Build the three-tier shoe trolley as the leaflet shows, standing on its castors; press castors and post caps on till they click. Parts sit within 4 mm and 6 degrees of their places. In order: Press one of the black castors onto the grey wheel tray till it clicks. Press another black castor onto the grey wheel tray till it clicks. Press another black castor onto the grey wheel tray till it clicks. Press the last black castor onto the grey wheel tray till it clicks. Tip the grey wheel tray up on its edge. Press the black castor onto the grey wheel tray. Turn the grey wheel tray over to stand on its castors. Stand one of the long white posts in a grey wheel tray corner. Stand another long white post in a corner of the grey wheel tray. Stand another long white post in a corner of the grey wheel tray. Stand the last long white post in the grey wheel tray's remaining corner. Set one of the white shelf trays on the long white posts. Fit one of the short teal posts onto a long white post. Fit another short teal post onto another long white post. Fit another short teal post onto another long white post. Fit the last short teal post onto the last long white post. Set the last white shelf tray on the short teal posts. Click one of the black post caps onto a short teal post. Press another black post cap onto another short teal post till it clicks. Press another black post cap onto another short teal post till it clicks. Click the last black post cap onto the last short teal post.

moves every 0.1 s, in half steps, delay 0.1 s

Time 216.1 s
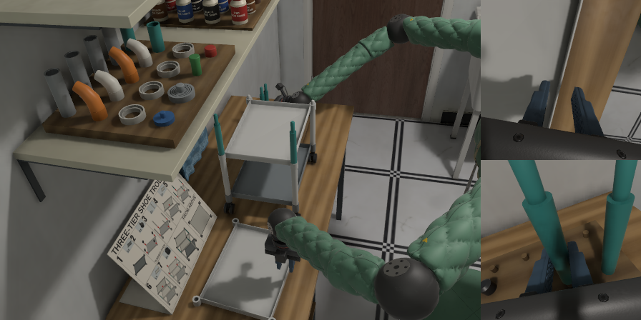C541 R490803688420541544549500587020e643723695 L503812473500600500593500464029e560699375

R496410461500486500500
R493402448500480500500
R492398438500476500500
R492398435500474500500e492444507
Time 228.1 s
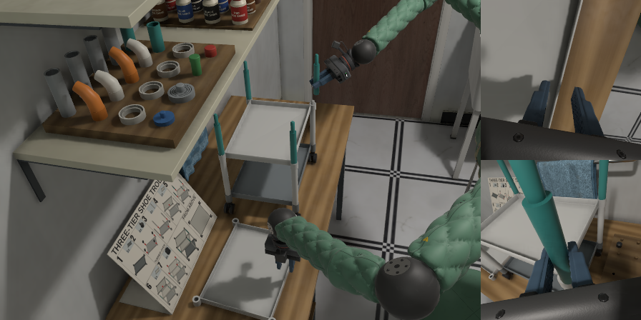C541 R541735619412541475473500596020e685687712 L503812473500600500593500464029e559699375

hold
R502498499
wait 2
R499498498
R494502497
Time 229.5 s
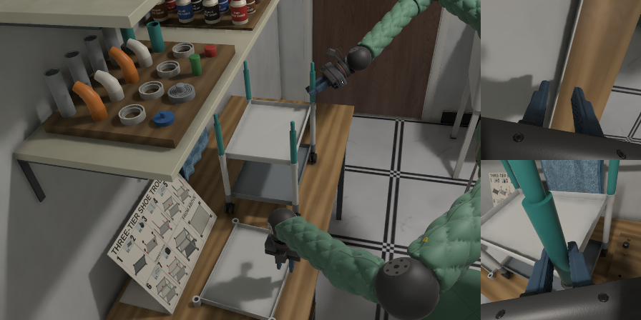C541 R537741616413541474471500596020e679690711 L503812473500600500593500464029e560699375

R502512499
R502508499
hold
hold
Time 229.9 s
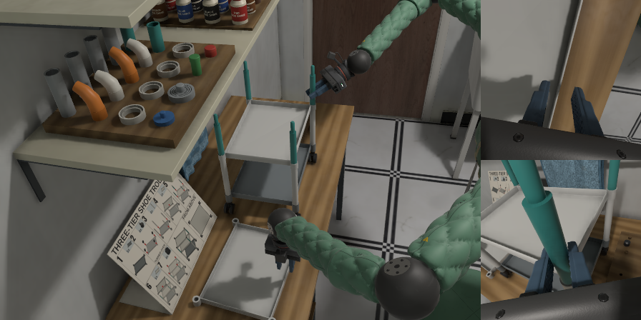C541 R537744616412541474471500596020e678692711 L503812473500600500593500464029e560699375

hold
R503498501
hold
hold
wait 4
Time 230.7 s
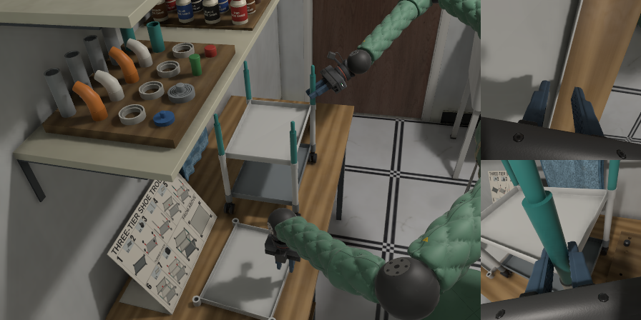C541 R537744616412541474471500596020e678692711 L503812473500600500593500464029e560699375

hold
R502496499500500500523
hold
hold
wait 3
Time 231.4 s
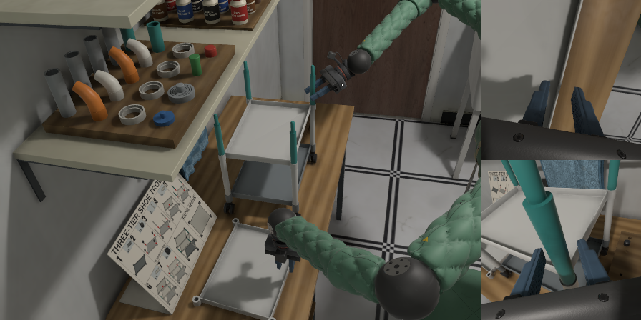C541 R537744616413541474471500596043e678692711 L503812473500600500593500464029e560699375

R505498501 L502500499
R511496503 L502506499
R522494506 L503518501
R538484510 L503534501
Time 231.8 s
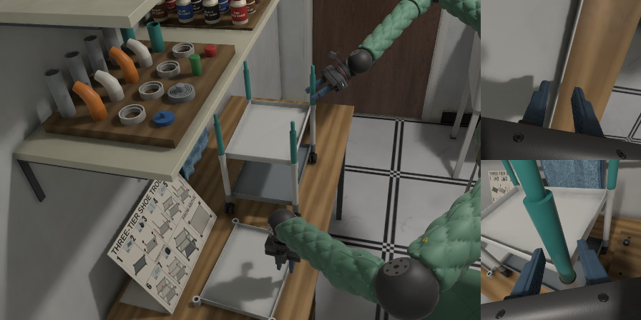C541 R538744616413541474471500596043e679692711 L503813473500600500593500464029e559699375

R554480517500502500497 L502542499
R565490524500506500500 L502542499
R568510530499508498500 L502532499
R553536536499514498500 L502520499
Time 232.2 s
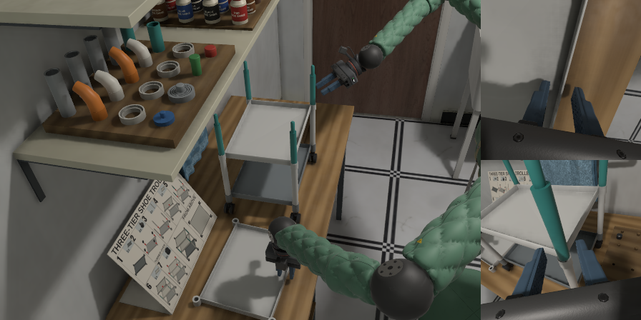C541 R549742620412541477474500597040e691691712 L503822473500600500593500464029e558703378

R529558541500518500500 L500510500498500501470
R503580545499520498500 L500504500
R483588547501522497500
R472590547501524497500
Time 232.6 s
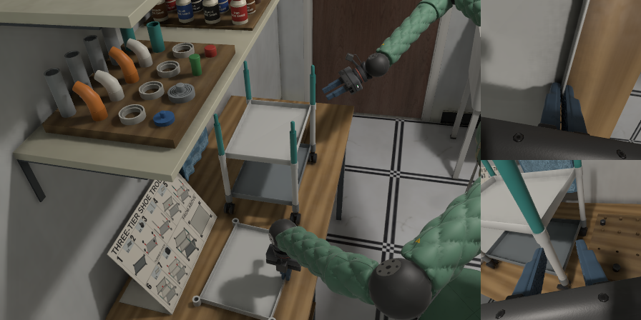C541 R554755629410542487486501599040e698696712 L503824473500600499593500464002e557704379

R466590545502524499500e440538493
R466588545500522500500
R466590545499522498500
R467592547501524497500
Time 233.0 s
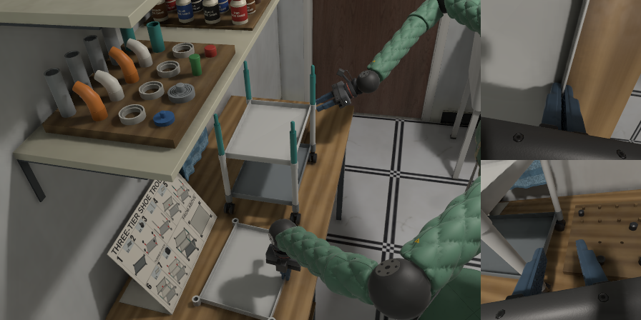C541 R546775639410543502503501600040e690704711 L503824473500600499593500464002e557704379

R466588545501524497500
R467590547501522497500 L502490499
R469588546501522497500e441546481 L502478499
R471580542502520499500e442542480 L500458500e497484499
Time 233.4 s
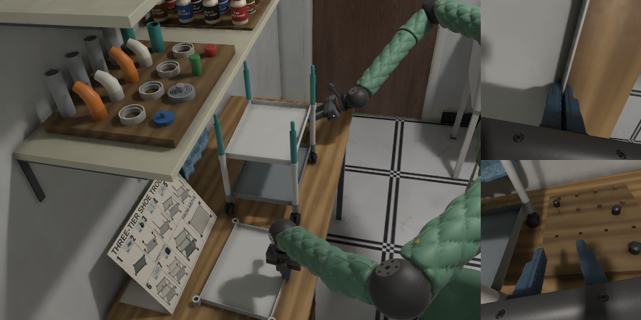C541 R539794649412545517519500598040e680714708 L503824473500600499593499464002e558704379

R476566535500518500500 L501442502e501478495
R486546524500514500500 L502420503e504470491
R493526516 L504404507502498503500e506470490
R499510505 L506394510e506466490
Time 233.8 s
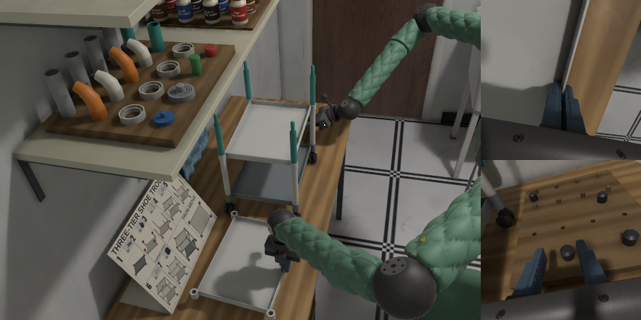C541 R534807656415545527530500595040e672721705 L503811473501600499593499464002e559699376

R501502502500502500500 L505388513e503466494
L504382519e501466497
L504380519e501466497
L505380516e500464500
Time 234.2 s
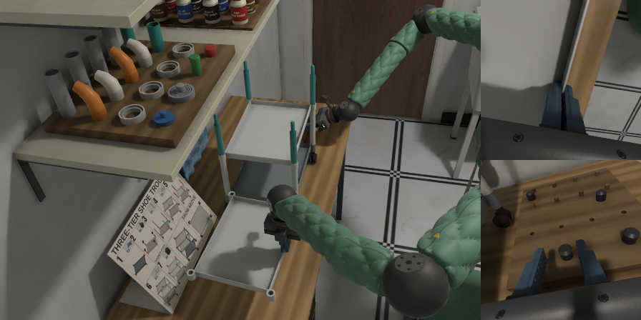C541 R534808656415545527531500595040e671722705 L504788476500600499594500465002e562691372

L506380518501498502500e498462504
L506378518e498462504
L506378518e495468507
L506380518e492466514
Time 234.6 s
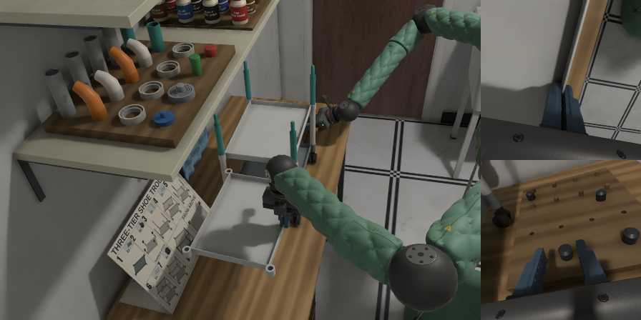C541 R534808656415545527531500595040e671722705 L505764480500600500594500466002e563683370

L504378519501498502500e493462511
L506380518e492464514
L506380518e489460518
L507378519e489458520
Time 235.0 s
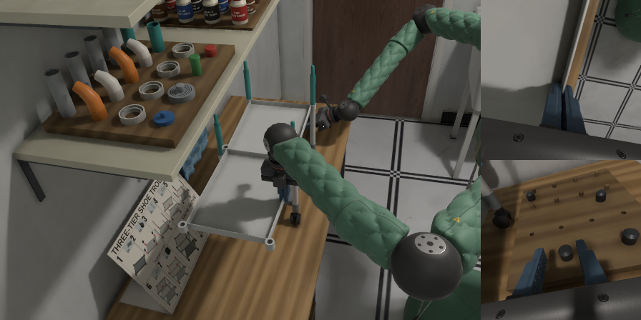C541 R534808656415545527531500595040e671722705 L505740483501600500594499467002e564675371

L506378518
L506378518501498502500
L506386522
L509404536e477460539
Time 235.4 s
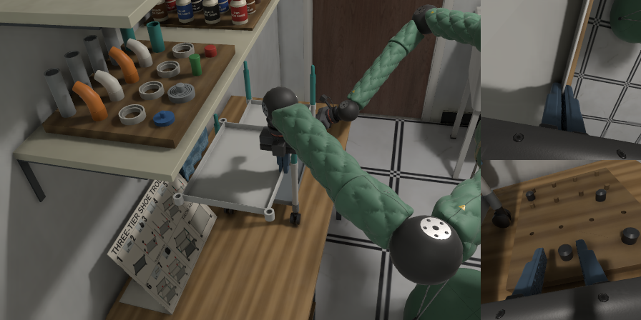C541 R534808656415545527531500595040e671722705 L506716487501600500595499468002e563667373

L513424555e470460548
L519454577e458468564
L522478594499498503500e451476575
L528494607e445482588
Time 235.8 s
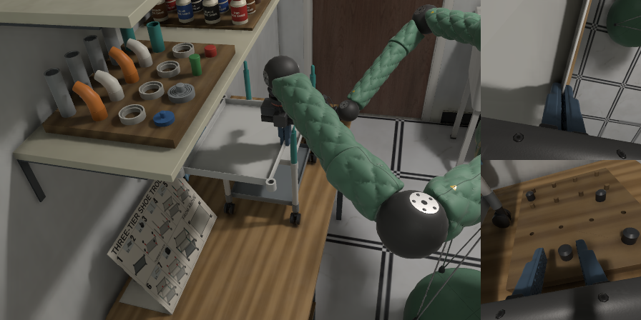C541 R534808656415545527531500595040e671722705 L509703500501600499595499468002e558659381

L528500611e447484591
L529502613e449484595
L530502612502498503500e452484600
L529502610e455488602
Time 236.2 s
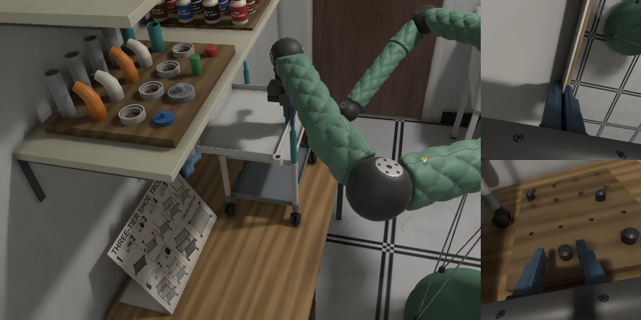C541 R533808656415545527531500595040e671722705 L514704523501600499595499469002e548655399

L530502612e457492606
L529502613e461492611
L529502613e466490612
L527504609e470496612
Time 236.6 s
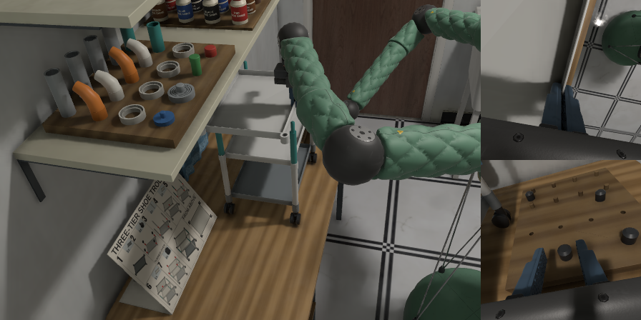C541 R534808656415545527531500595040e671722705 L520705547501600499595499470002e540651420

L527502607504498502500e475498612
L525502599e480500604
L523500586e485502594
L518498563
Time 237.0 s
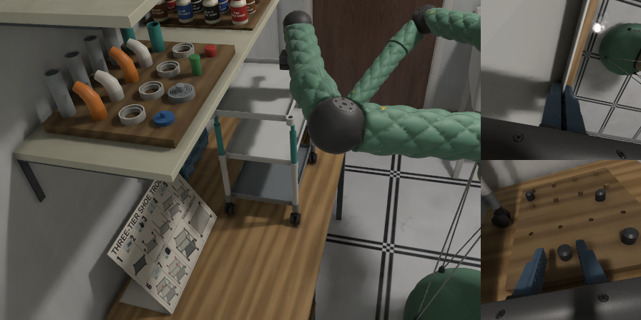C541 R534808656415545527531500595040e671722705 L525707570501600499596499471002e536649441

L511496538
L505496513
L503496501
hold
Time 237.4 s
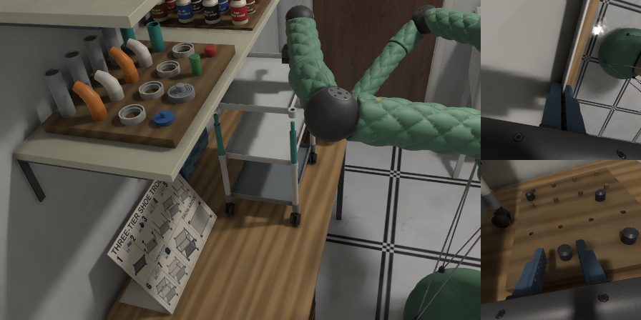C541 R534808656415545527531500595040e671722705 L527707577501600500596499471002e535649450

hold
L502496499500500504500
hold
L501498497
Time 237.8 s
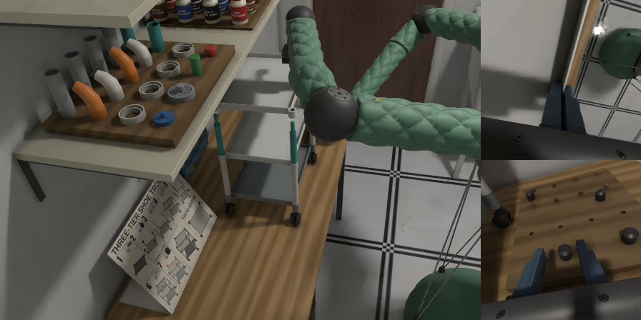C541 R534808656415545527531500595040e671722705 L527707578500600500596500471002e535649451

L501504495
L501510495500500504500
L501518495
L501520497
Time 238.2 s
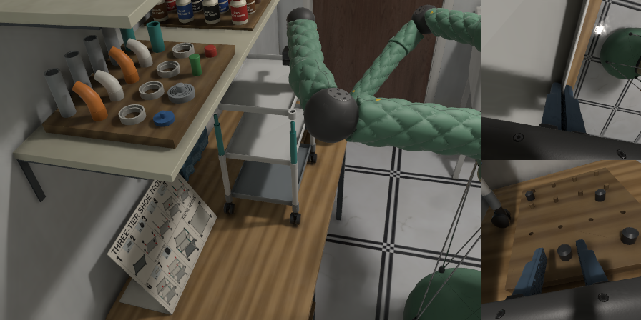C541 R534808656415545527531500595040e671722705 L527709577499600499596501471002e534649451

L501520497
L501516497
L501516497
L501518497
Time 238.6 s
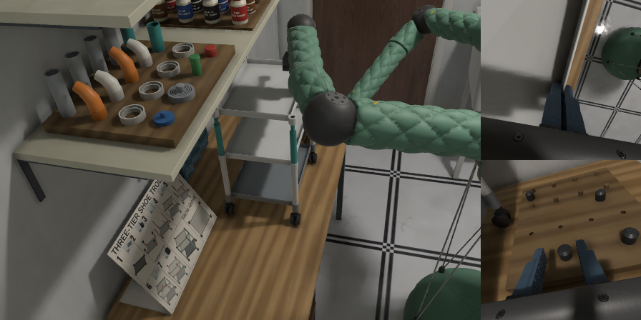C541 R534808656415545527531500595040e671722705 L527714577499600499596501471002e534651451

L501522497
L501522497
L502522496
L502516496
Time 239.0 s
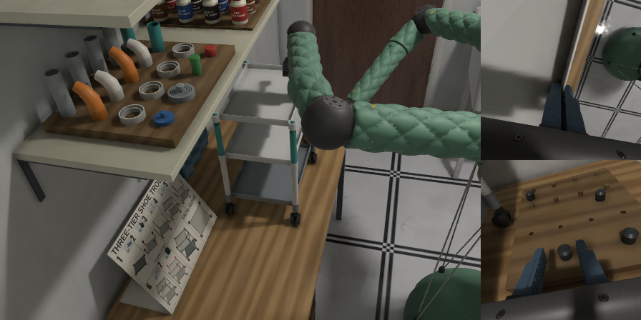C541 R534808656415545527531500595040e671722705 L527720577499600499596501471002e533654451

L501510497e496508514
L501504497
hold
hold
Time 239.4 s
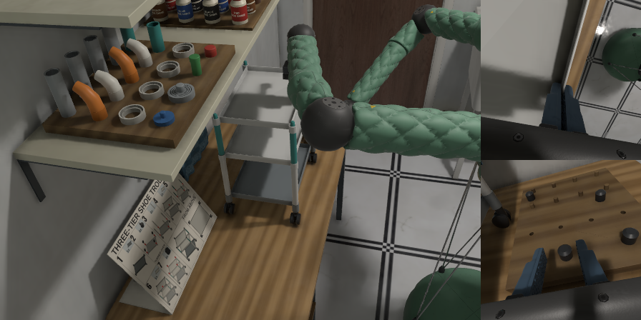C541 R534808656415545527531500595040e671721705 L527722577499600500596501471003e533655451

hold
L501496497
hold
hold
hold
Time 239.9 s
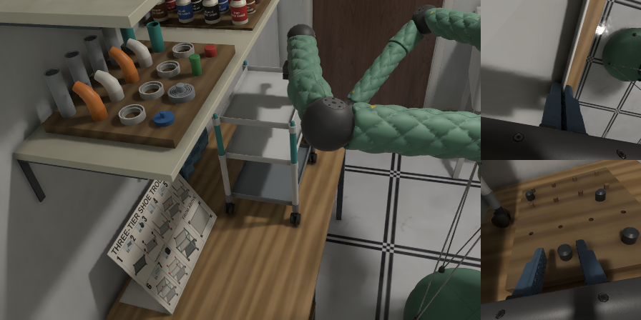C541 R534808656415545527531500595040e671722705 L527722577499600500596501471002e533655451

L502494496
hold
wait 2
L502498496500500500527
hold
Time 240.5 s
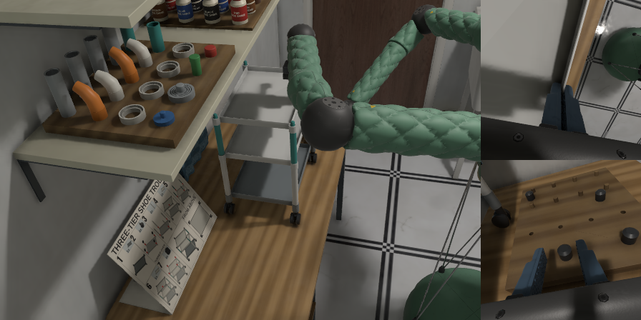C541 R534808656415545527531500595040e671722705 L527722577499600499596501471002e533655451

hold
L501496497501500502500
hold
R497500499 L501492497
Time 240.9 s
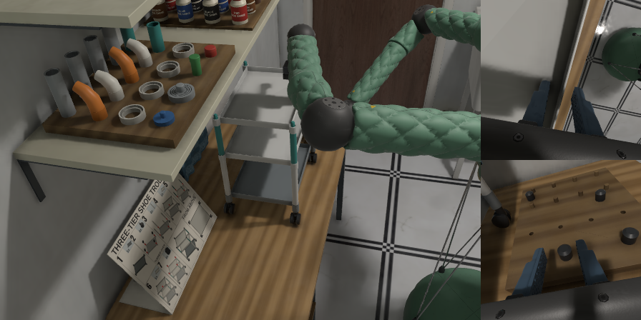C541 R534808656415545527531500595040e671722705 L527722577499600500596501471029e533655451

R494508501 L501486497
R487520505 L501470495
R481530507502500499500 L500452488
R478530506 L497444471
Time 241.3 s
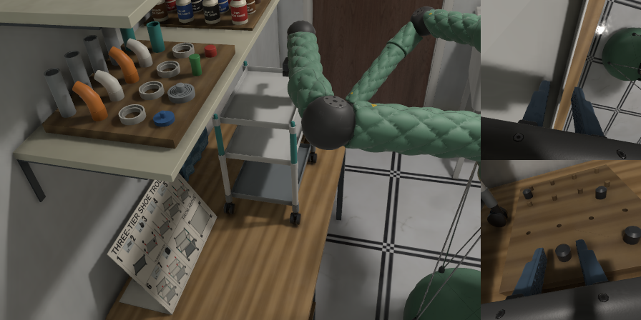C541 R532812657415545527531500595040e670723704 L527718577499600500596501471029e533654450

R481526504 L493446448
R488518503 L488456419
R495508499500500500460 L484472401e513498423
R499502498 L479482389
